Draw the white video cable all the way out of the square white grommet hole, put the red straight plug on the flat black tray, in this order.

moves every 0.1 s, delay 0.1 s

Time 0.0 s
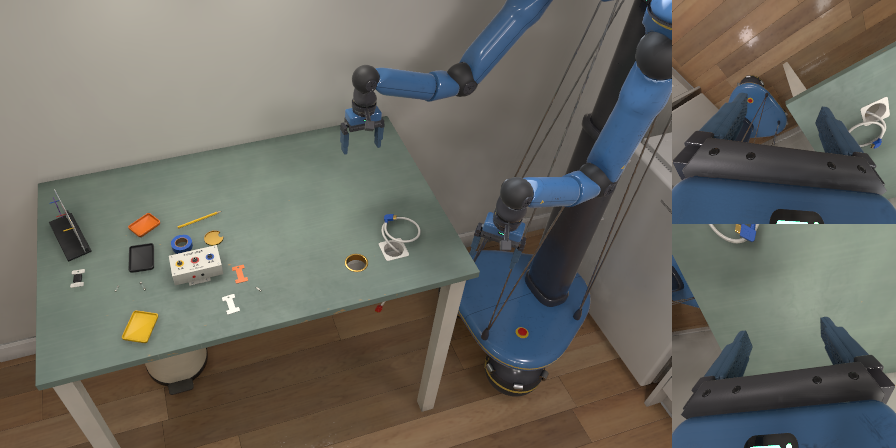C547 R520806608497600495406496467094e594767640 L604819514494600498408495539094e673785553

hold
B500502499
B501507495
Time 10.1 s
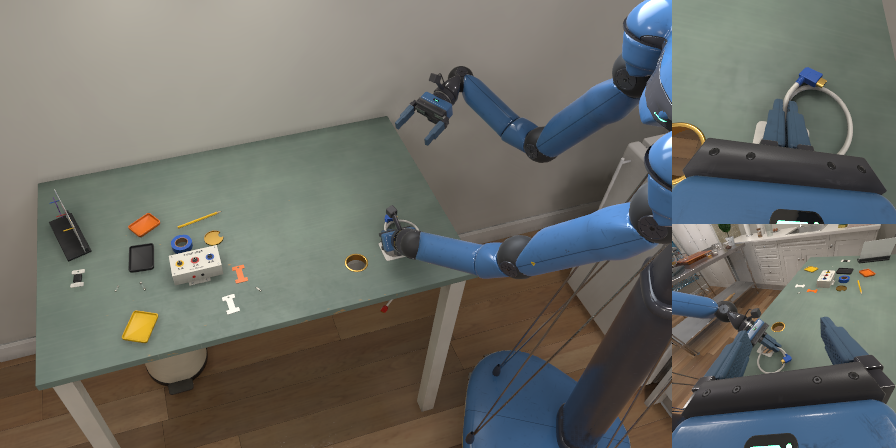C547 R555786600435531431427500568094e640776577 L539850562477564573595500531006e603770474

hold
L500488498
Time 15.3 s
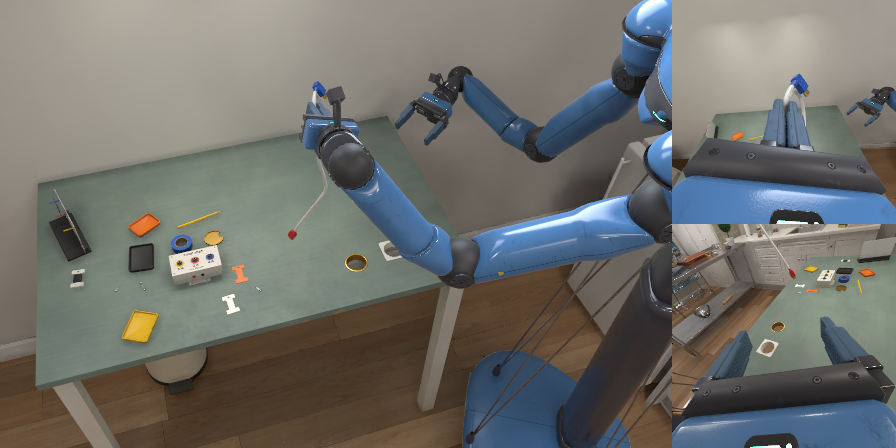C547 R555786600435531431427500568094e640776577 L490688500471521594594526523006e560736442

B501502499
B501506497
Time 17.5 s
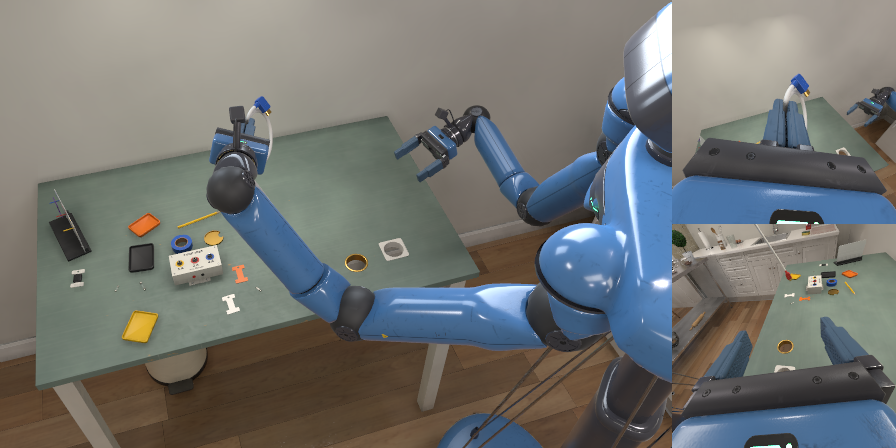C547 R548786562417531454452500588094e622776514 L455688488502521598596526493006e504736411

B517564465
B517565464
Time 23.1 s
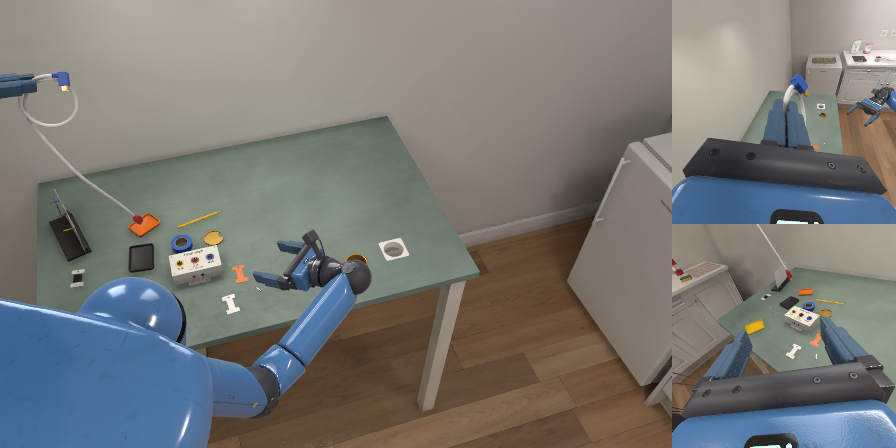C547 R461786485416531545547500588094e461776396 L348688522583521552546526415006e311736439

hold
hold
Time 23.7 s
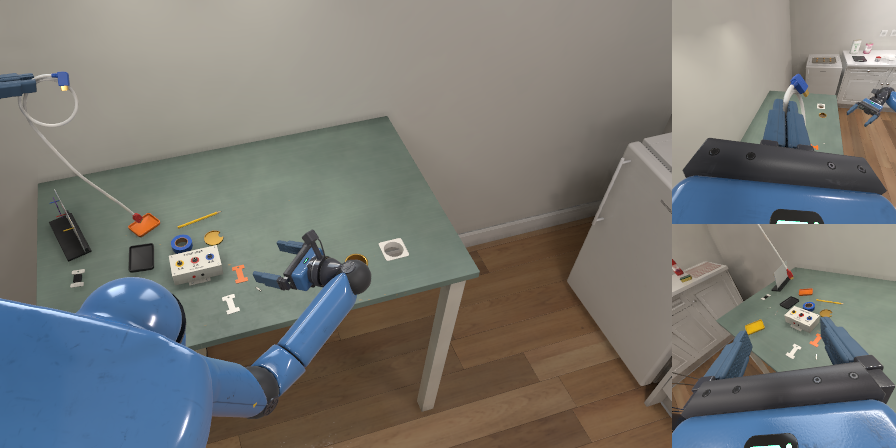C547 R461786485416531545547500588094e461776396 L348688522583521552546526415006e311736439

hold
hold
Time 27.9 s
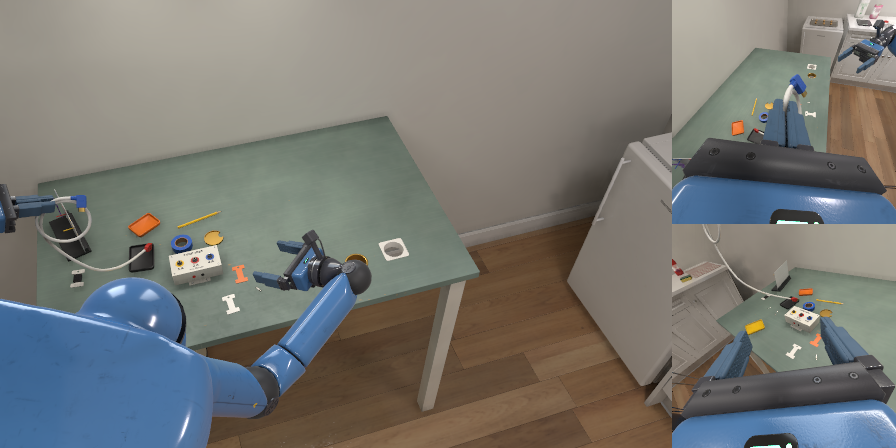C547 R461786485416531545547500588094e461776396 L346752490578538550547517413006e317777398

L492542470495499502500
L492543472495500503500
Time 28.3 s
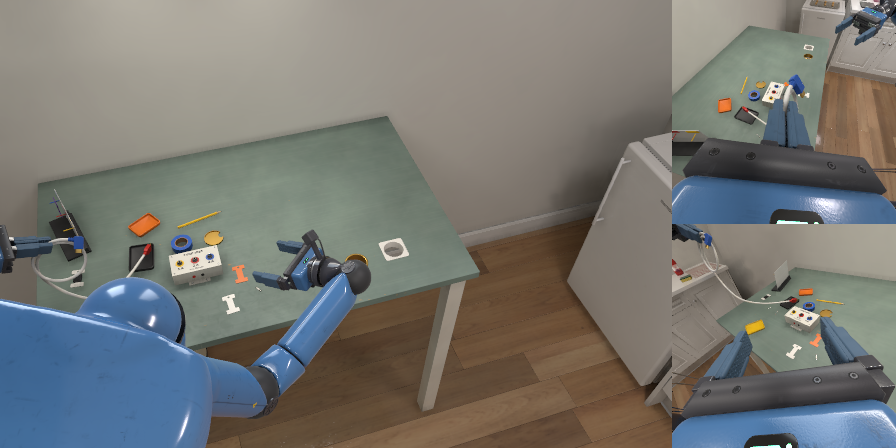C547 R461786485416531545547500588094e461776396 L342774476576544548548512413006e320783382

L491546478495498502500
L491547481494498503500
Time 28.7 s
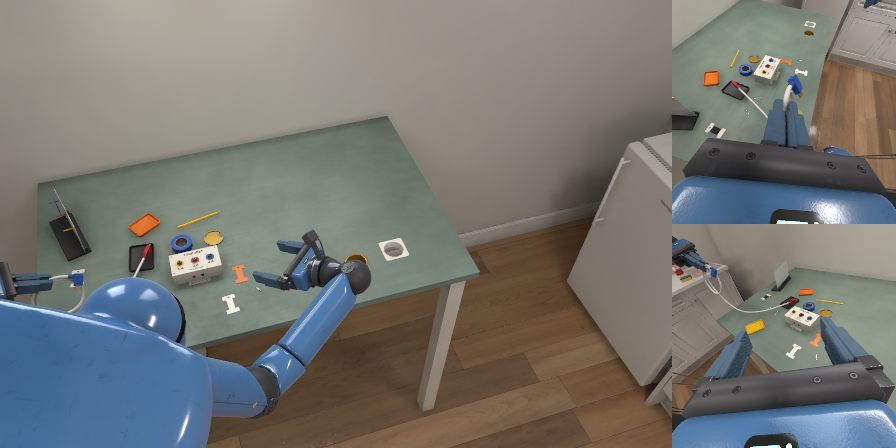C547 R461786485416531545547500588094e461776396 L338792469573550546550507413006e323786370

L489550492492497502500
L489546497494498502500
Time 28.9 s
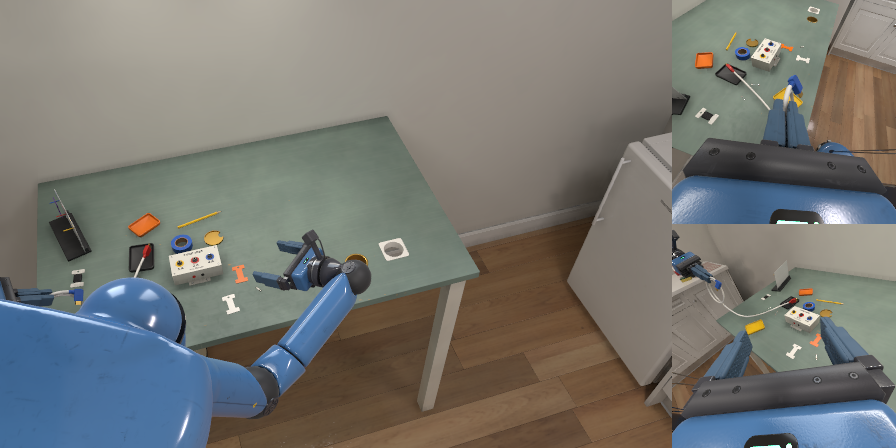C547 R461786485416531545547500588094e461776396 L336804467572554545551503414006e324786368

L489543501495498503500
L489540506496498504500
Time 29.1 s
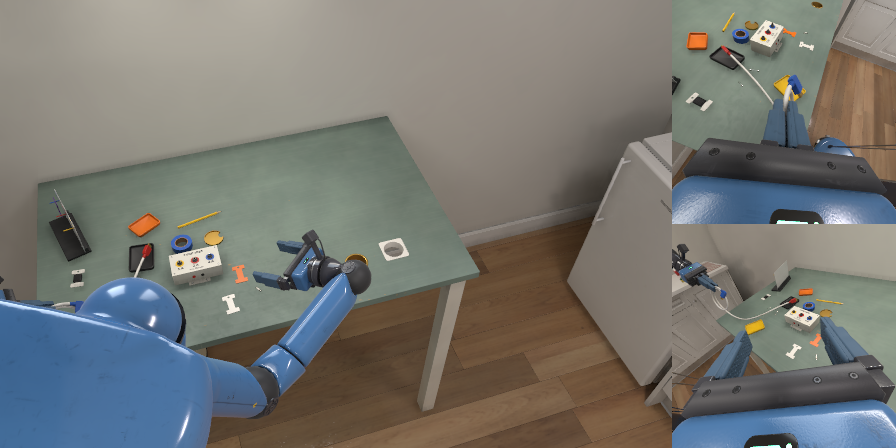C547 R461786485416531545547500588094e461776396 L333816468569558543553500415006e324786368

L489538509497499504500
L490537512498500503500
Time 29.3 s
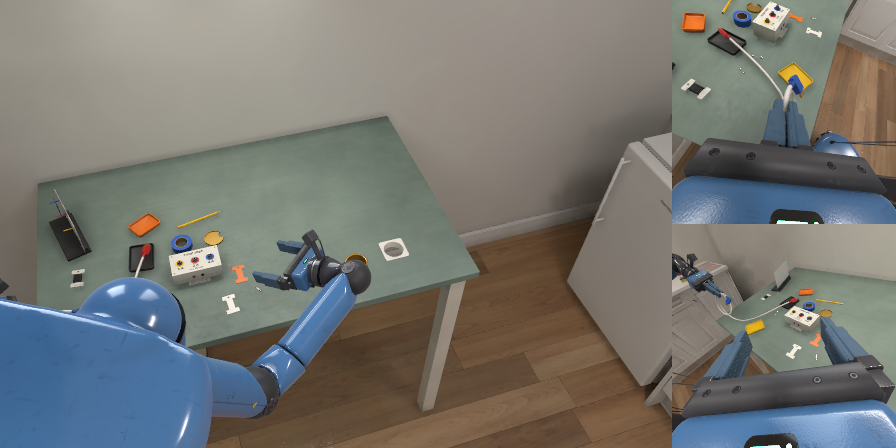C547 R461786485416531545547500588094e461776396 L331822469568560542553500415006e323786371

L492536514499500503500
L494533515499500503500
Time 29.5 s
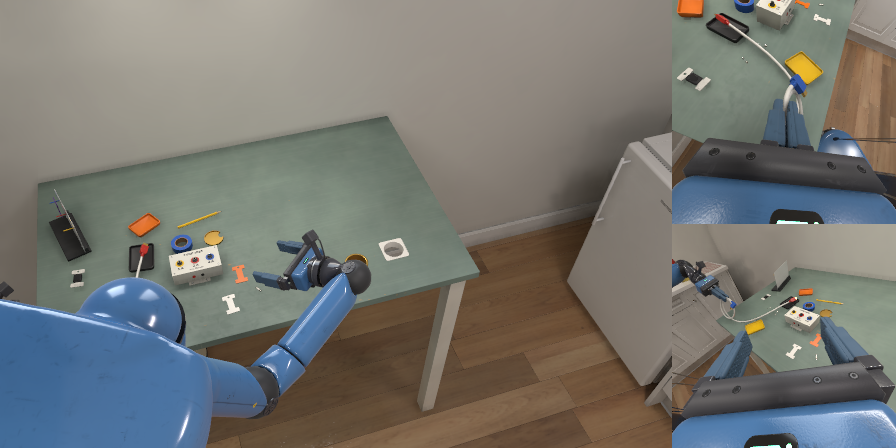C547 R461786485416531545547500588094e461776396 L329830472567561542553500415006e321785375

L496530515499499502500
L497527515499499502500
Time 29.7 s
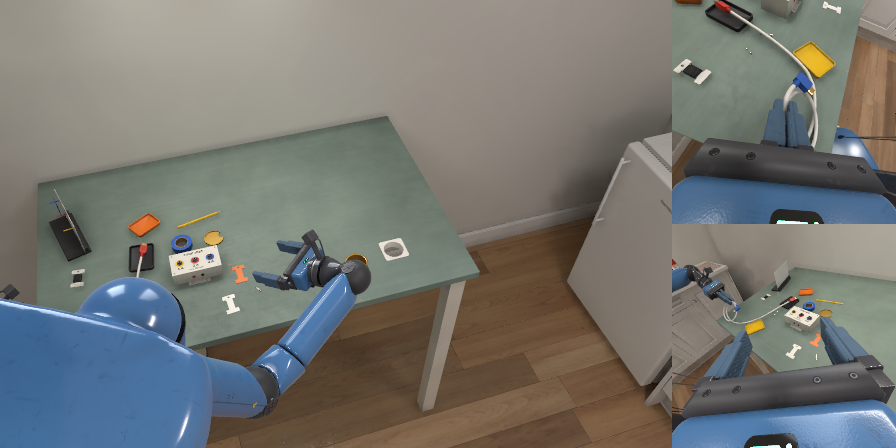C547 R461786485416531545547500588094e461776396 L328837476566562541553500415006e319784379

L497524514
L498521513499500501500
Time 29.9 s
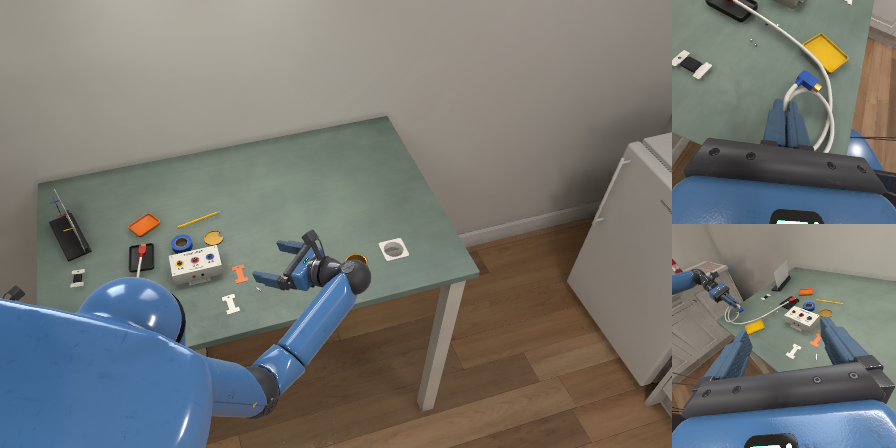C547 R461786485416531545547500588094e461776396 L328844480566564541553500415006e318782384

L498518511499500501500
L499510506
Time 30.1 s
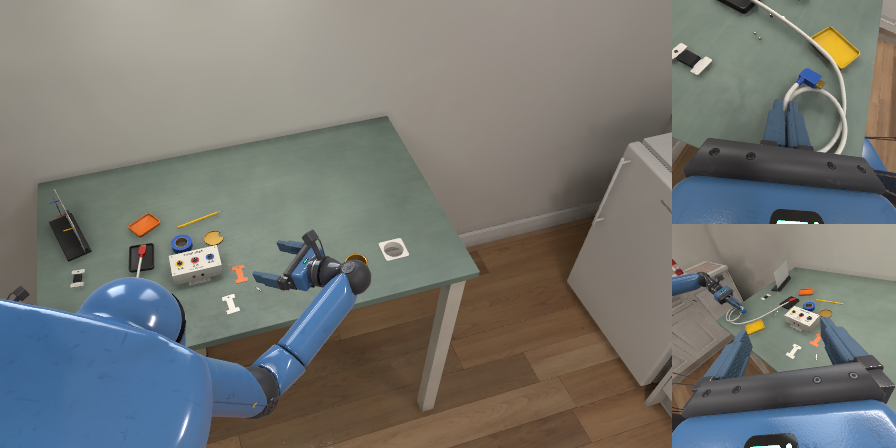C547 R461786485416531545547500588094e461776396 L327847482565564540553499415006e316781388

hold
hold
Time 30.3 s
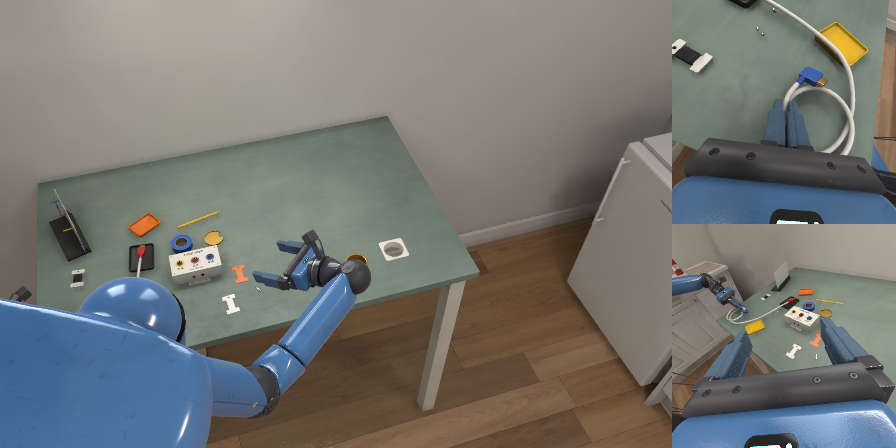C547 R461786485416531545547500588094e461776396 L327848482565564540553500415006e316781389

hold
hold
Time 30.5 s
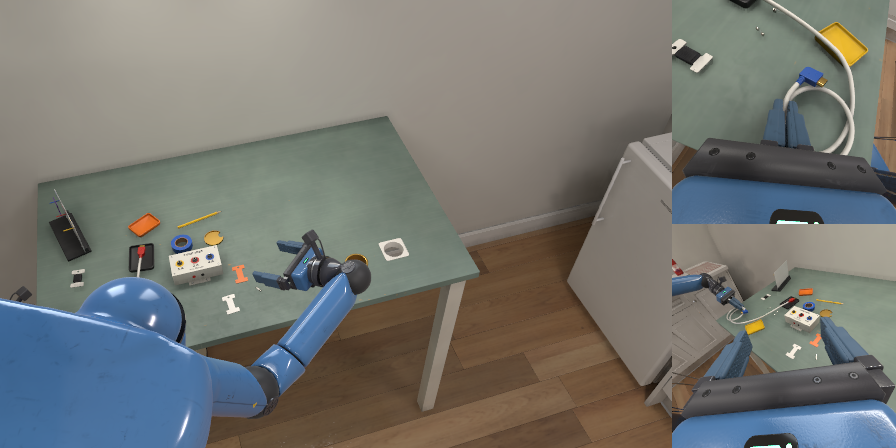C547 R461786485416531545547500588094e461776396 L327848482565564540553500415006e316781389

hold
L499501497
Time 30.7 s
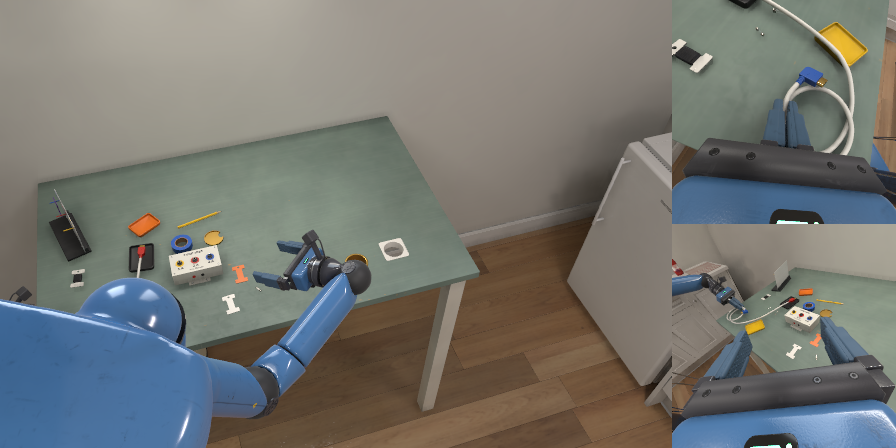C547 R461786485416531545547500588094e461776396 L327848482565564540553500415006e316781389

L499502494
L500502492
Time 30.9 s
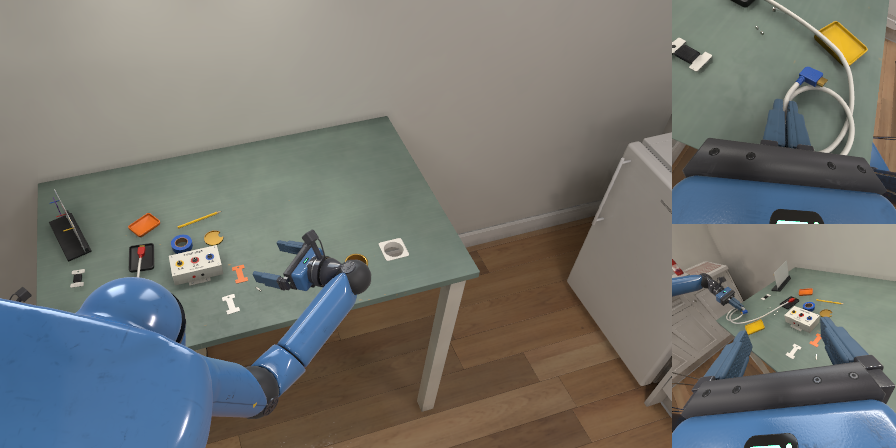C547 R461786485416531545547500588094e461776396 L327849480565564540553500415006e316781388

L500501493
L499501496
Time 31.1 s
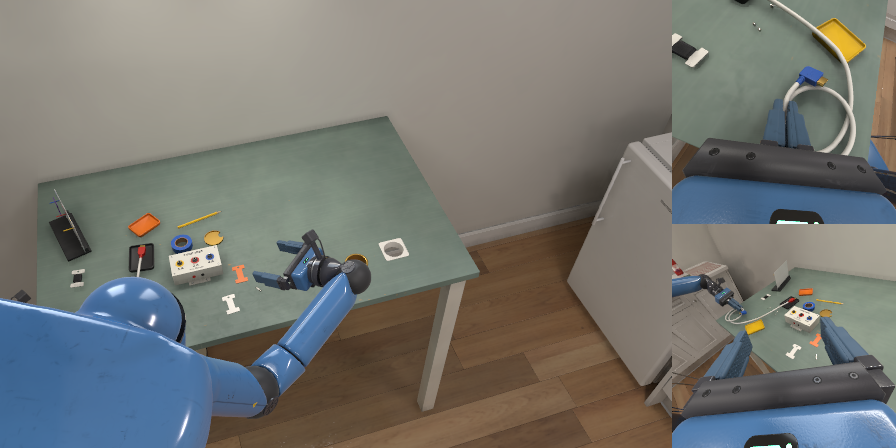C547 R461786485416531545547500588094e461776396 L327849479565564541553500415006e317782386

L500501498
hold
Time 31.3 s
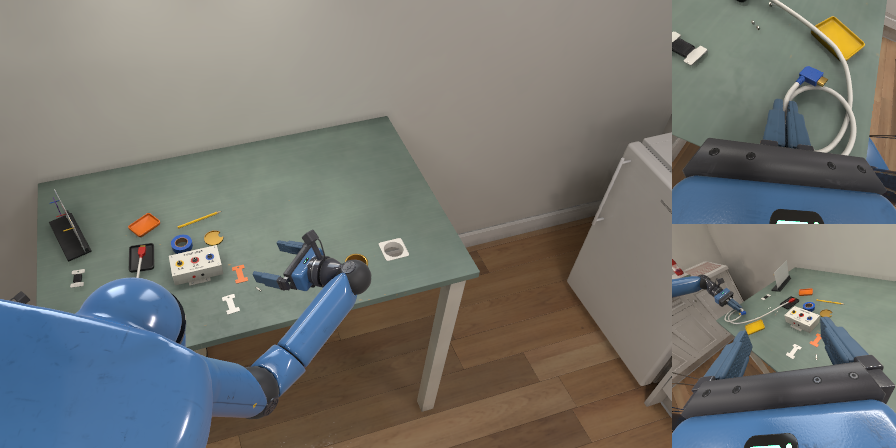C547 R461786485416531545547500588094e461776396 L327849479565564541553500415006e317782386

hold
L500500500500500500538
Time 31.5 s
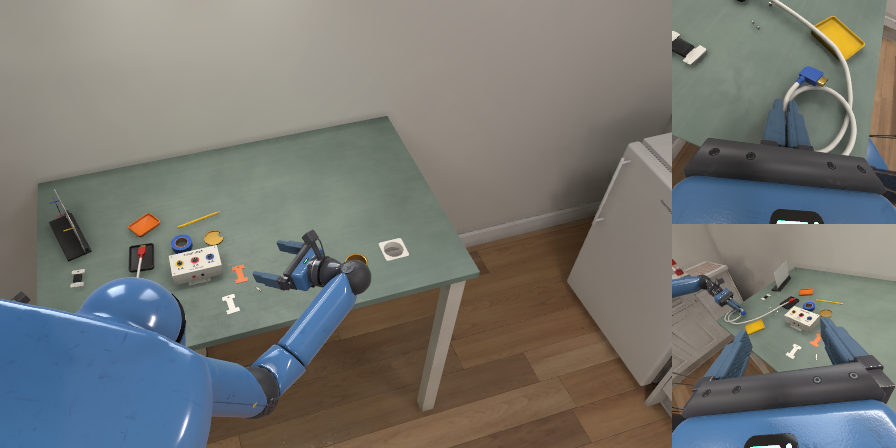C547 R461786485416531545547500588094e461776396 L327849479565564540553500415006e317782386

hold
hold
hold
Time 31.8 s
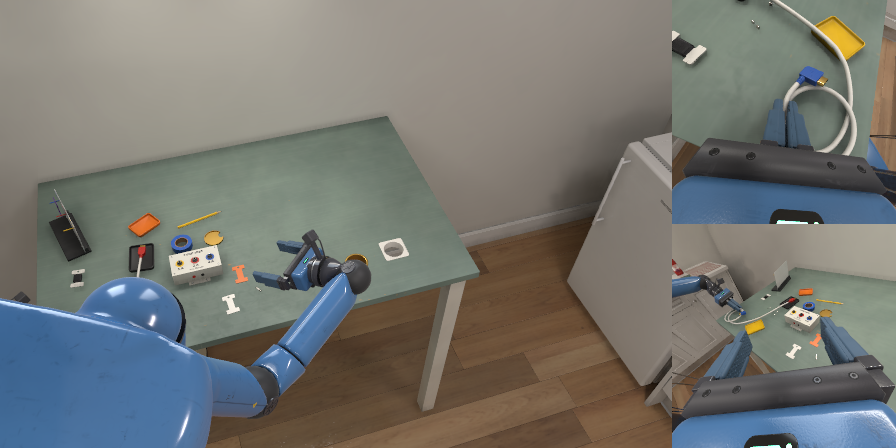C547 R461786485416531545547500588094e461776396 L327849479565564541553500415010e317782386

hold
hold
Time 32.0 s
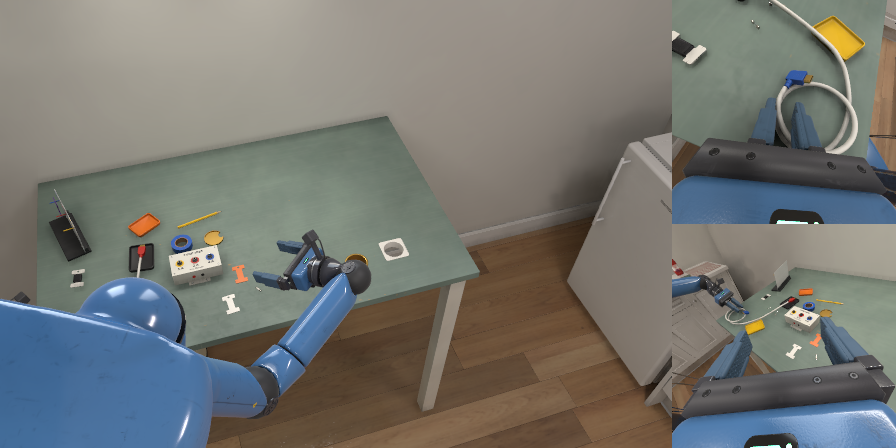C547 R461786485416531545547500588094e461776396 L327849479565564541553500415038e317782386

hold
hold
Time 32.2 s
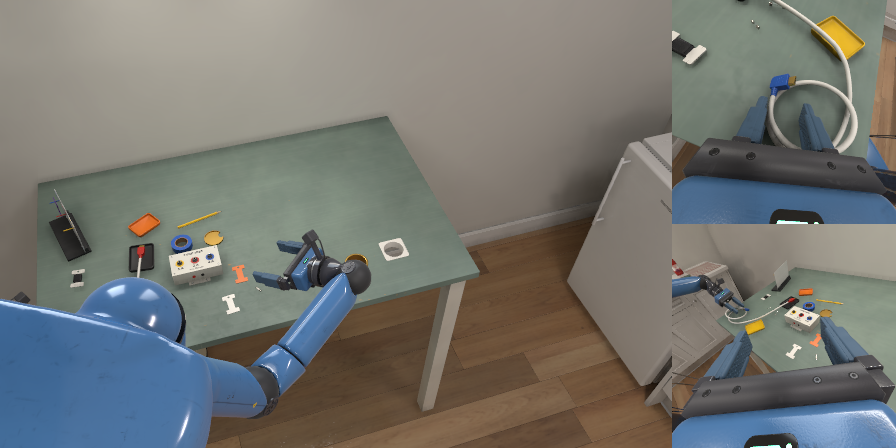C547 R461786485416531545547500588094e461776396 L327849479565564541553500415044e317782386

hold
hold
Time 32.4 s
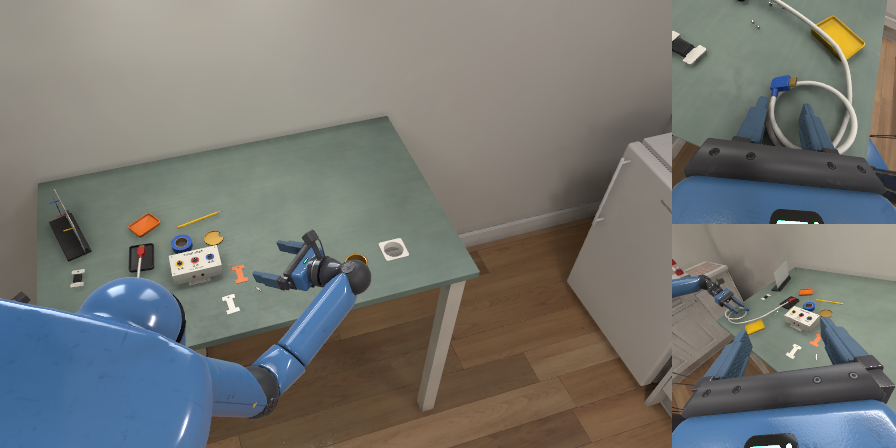C547 R461786485416531545547500588094e461776396 L327849479565564541553500415044e317782386

hold
hold
L500498499
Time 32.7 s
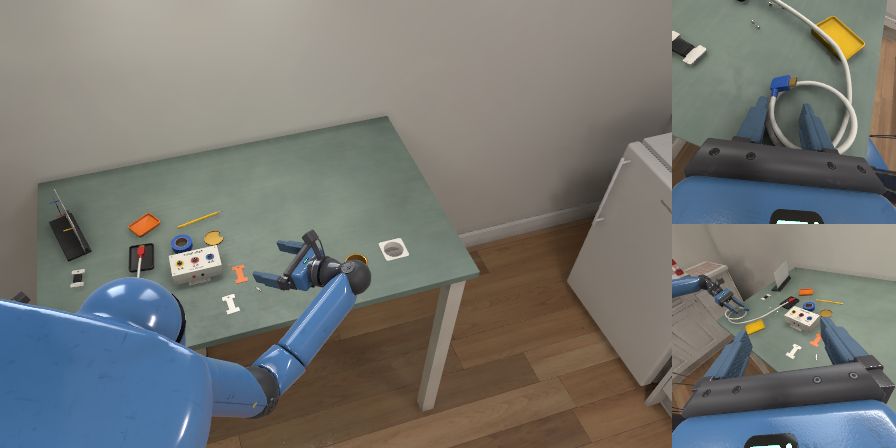C547 R461786485416531545547500588094e461776396 L327849479565564541553500415044e317782386

L497491497
L493483495
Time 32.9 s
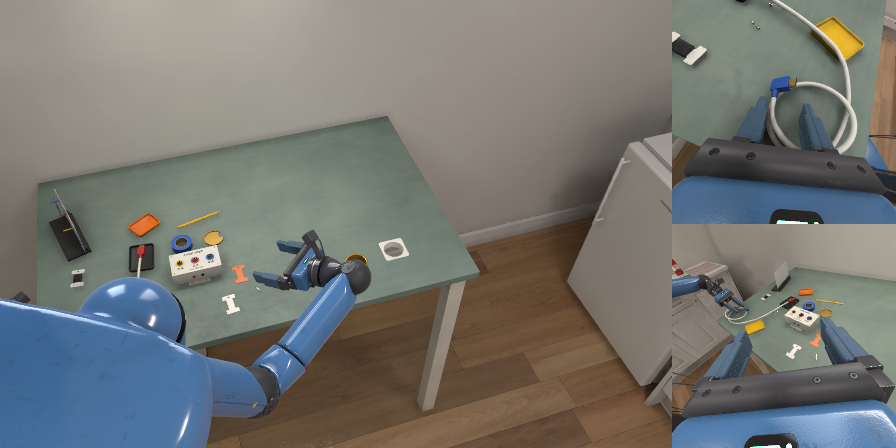C547 R461786485416531545547500588094e461776396 L326847478565564540553500415044e317782385

L491480495
L491480495
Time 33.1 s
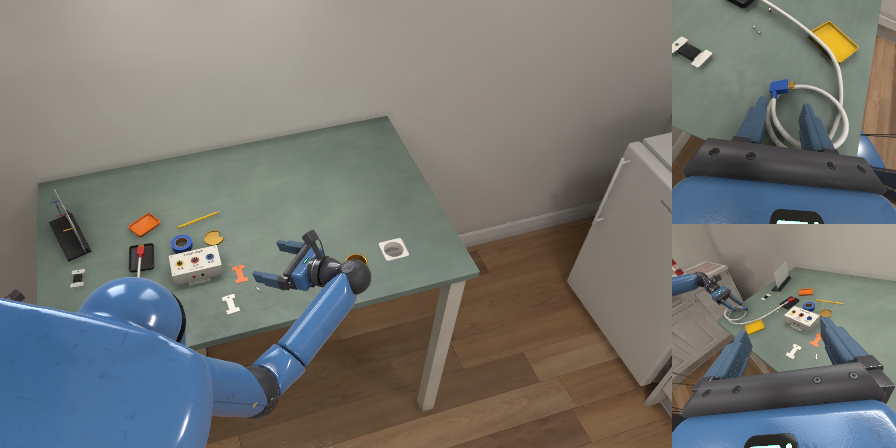C547 R461786485416531545547500588094e461776396 L324843477565564541553500415044e317783383

L492479494
L491476494
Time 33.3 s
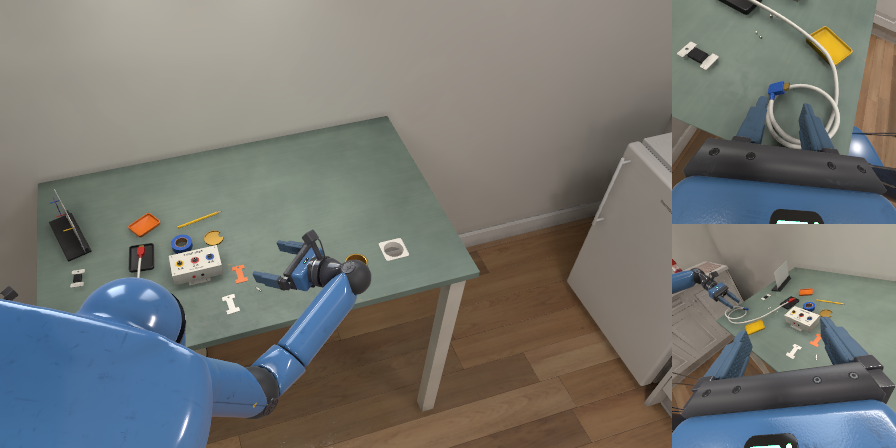C547 R461786485416531545547500588094e461776396 L323838476565564541553500415044e317783381

L489470493
L487466492
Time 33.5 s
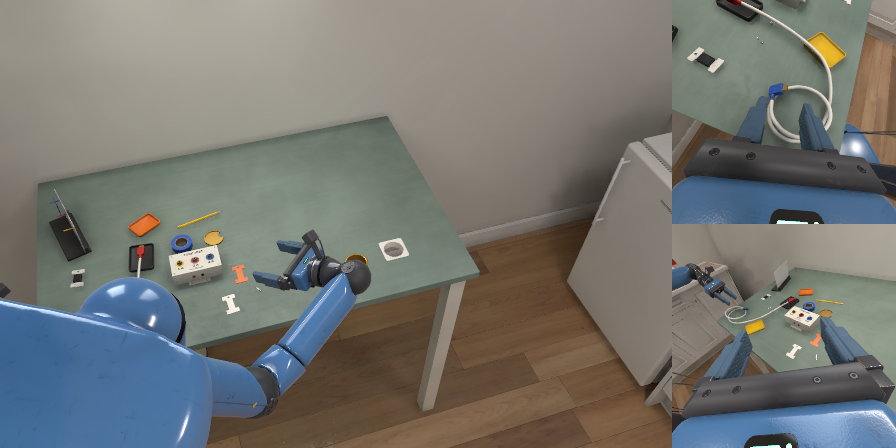C547 R461786485416531545547500588094e461776396 L320832475565564541553500415044e317784380

L487466492
L488469492
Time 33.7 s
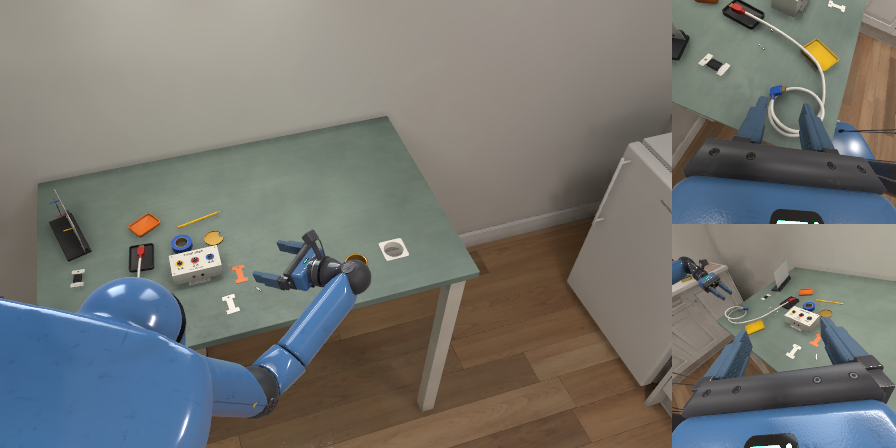C547 R461786485416531545547500588094e461776396 L317824473565565541553500415044e317784378

L491476494
L494483496
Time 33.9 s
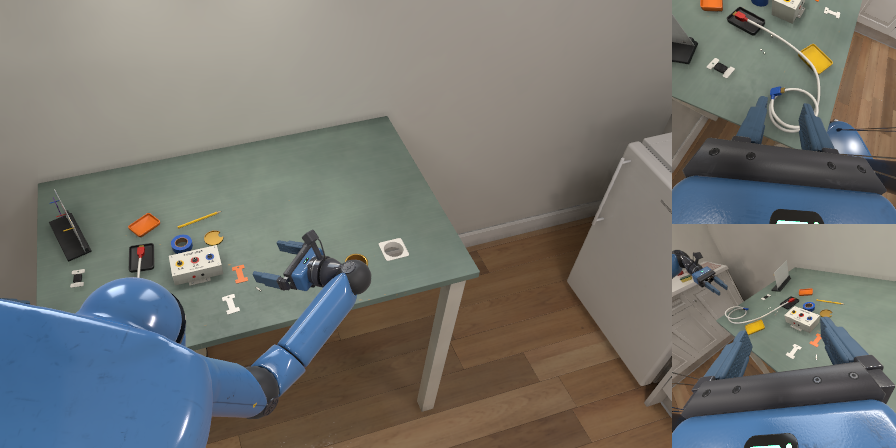C547 R461786485416531545547500588094e461776396 L315818471565564541553500415044e317784378

L496491499
L499497500
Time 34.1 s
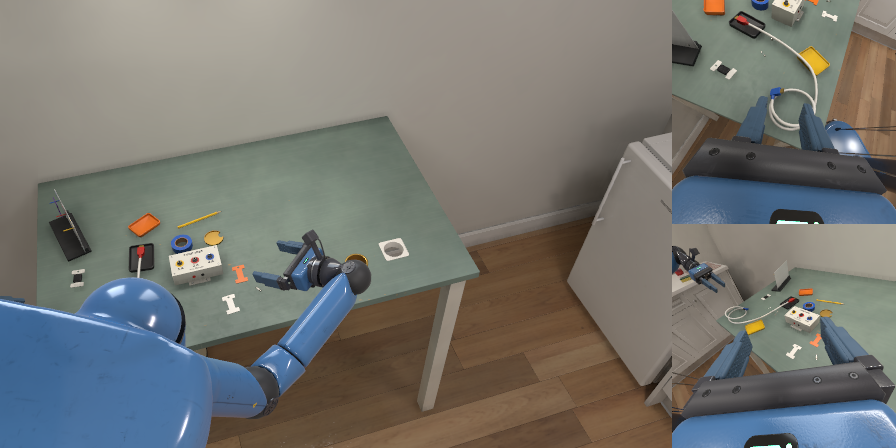C547 R461786485416531545547500588094e461776396 L314816471565564541553500415044e316784378

hold
hold
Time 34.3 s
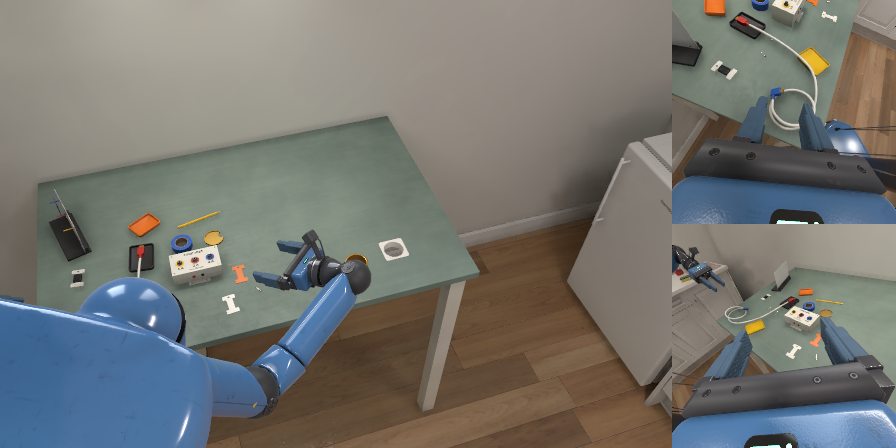C547 R461786485416531545547500588094e461776396 L314816471565564540553500415044e316784378

hold
hold
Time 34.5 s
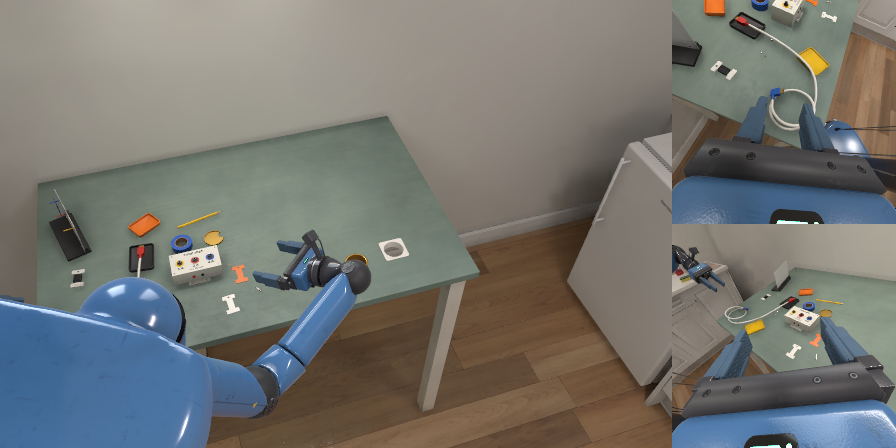C547 R461786485416531545547500588094e461776396 L314816471565564540553500415044e316784378

hold
hold
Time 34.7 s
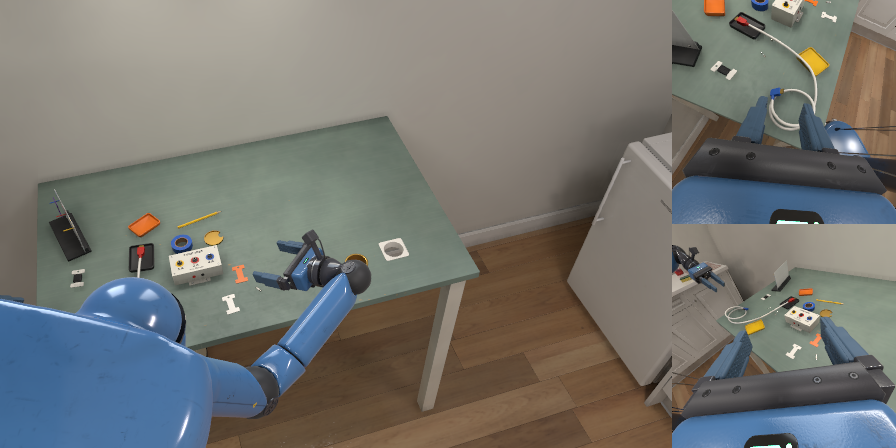C547 R461786485416531545547500588094e461776396 L314816471565564541553500415044e316784378

hold
hold
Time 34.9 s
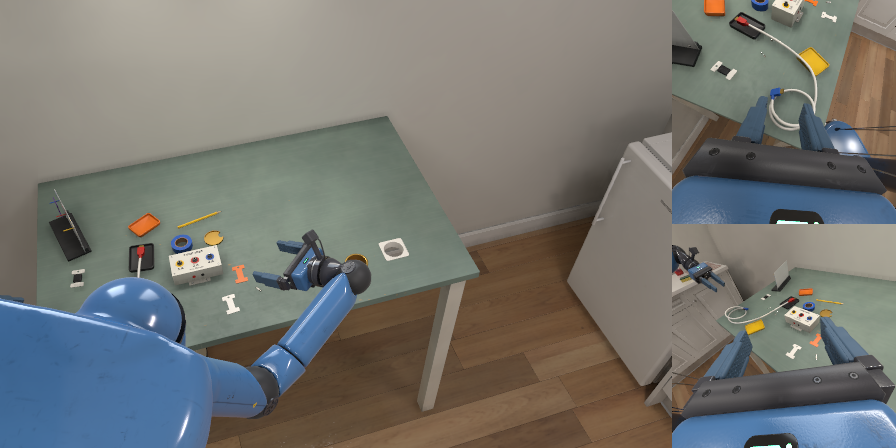C547 R461786485416531545547500588094e461776396 L314816471565564541553500415044e316784378

done
